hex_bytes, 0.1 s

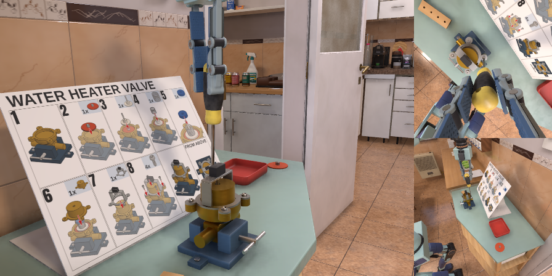R 0 42 582, 1 100 0, -50 0 87, 33. Base. Camera 1157, -1 23 97, 100 3 0

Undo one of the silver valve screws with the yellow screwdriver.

8068117FF8087FEACED47800800800
